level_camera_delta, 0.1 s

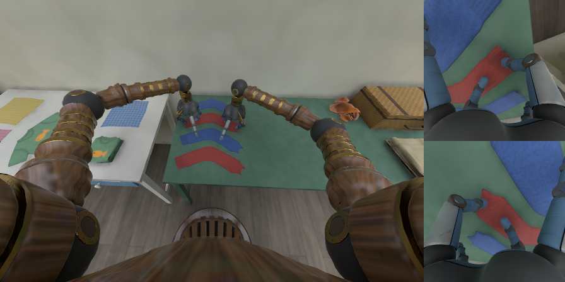R 136 720 606, 0 100 0, -84 0 54, 50, tips 0 -35 179, 146 0 157, 0 35 179, -146 0 157. L -145 721 645, 0 100 0, -94 0 -34, 50, tips 0 35 179, 146 0 157, 0 -35 179, -146 0 158. Base. Head 0 56. Camera 1546, 0 83 55, 100 0 0

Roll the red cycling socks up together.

R500503500500500500501t500500500i501500499m500499500r501500501 L501504500500500500501i500500500m500500501r500500500 B500500500
